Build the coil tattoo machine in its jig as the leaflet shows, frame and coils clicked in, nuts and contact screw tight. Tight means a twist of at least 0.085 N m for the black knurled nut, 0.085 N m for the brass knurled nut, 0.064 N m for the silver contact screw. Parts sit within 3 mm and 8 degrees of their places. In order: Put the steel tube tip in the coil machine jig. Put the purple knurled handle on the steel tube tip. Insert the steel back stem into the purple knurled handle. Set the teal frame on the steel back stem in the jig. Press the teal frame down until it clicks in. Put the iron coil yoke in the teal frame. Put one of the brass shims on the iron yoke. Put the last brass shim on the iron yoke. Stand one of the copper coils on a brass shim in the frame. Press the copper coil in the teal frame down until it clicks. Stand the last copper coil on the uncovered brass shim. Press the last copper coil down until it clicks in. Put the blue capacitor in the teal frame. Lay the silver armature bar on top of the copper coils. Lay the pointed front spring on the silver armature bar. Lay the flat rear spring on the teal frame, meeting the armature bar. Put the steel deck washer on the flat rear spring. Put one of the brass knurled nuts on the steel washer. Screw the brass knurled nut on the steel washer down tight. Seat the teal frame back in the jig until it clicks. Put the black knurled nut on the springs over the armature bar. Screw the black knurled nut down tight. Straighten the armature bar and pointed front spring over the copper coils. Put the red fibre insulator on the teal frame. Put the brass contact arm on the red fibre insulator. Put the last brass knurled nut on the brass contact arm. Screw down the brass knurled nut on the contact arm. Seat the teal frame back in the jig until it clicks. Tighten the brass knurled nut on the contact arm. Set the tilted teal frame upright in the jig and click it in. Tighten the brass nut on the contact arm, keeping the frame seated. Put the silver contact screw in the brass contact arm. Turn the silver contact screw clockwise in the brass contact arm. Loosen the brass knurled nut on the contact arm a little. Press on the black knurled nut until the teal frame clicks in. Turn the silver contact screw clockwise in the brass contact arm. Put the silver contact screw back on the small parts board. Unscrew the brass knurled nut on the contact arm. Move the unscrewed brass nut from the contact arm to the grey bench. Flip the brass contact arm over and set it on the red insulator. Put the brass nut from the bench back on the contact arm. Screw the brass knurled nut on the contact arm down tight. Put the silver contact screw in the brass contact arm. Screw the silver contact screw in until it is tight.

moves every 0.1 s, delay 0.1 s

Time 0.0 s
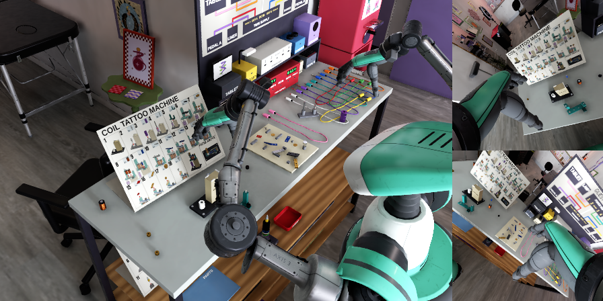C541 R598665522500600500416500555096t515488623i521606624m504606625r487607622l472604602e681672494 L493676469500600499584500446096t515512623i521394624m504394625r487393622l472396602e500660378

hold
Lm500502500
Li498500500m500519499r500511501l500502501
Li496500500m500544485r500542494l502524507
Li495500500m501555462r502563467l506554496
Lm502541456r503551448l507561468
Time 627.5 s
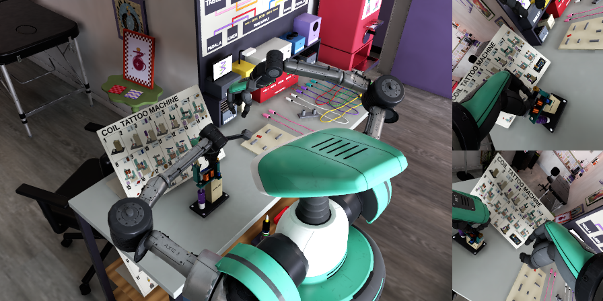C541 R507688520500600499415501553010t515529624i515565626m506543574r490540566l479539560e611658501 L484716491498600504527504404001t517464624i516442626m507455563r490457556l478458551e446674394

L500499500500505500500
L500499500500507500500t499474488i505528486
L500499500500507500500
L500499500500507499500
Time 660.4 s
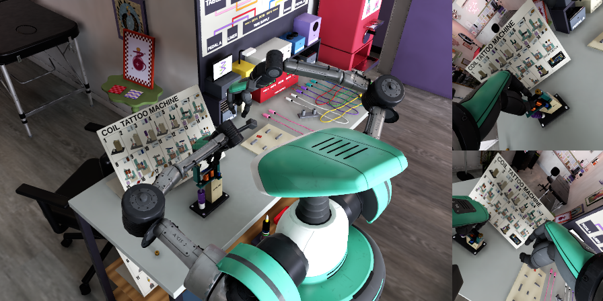C541 R507688520500600499415501553010t515529624i515565626m506543574r490540566l479539560e611658501 L484717492497600503564504423002t515467625i516444627m506456574r490459566l478461559e452671401

Lt505463481i507537478m500500497l501500497
Lm500500497r500500497
Lm500500497r500500497l501500498
Lt505466483m500500497l500500498
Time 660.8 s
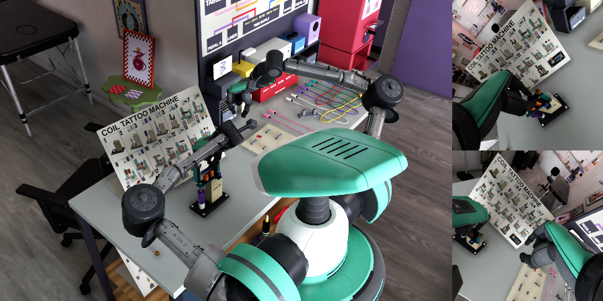C541 R507688520500600499415501553010t515529624i515565626m506543574r490540566l479539560e611658501 L484717492497600503564504423000t515465624i516444627m506456569r490460561l479461556e452671401

Lm500500497r500500497l500500498
hold
Lm500500497r500499497l500499498
hold
Lm500500497l500499498
L501498499m500499498r499499498
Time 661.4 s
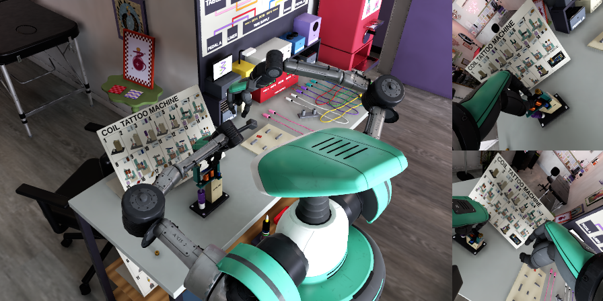C541 R507688520500600499415501553010t515529624i515565626m506543574r490540566l479539560e611658501 L484717492497600503564504423000t515465624i516444626m506456565r490459558l479460553e452671401

hold
Lt505465482m500499499r500499499l500499499
hold
hold
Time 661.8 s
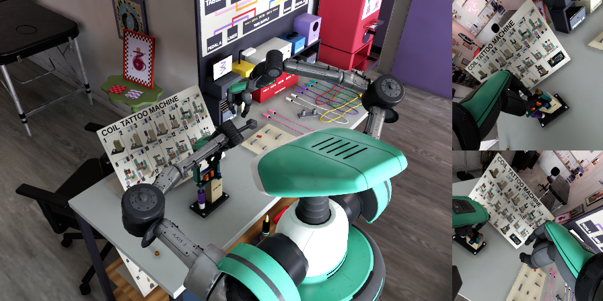C541 R507688520500600499415501553010t515529624i515565626m506543574r490540566l479539560e611658501 L484717491497600502564504423001t515465624i516444626m506455563r490458556l478459551e452671401

L500498499500508500500
L500498499500514500500
L500498499500512500500
hold
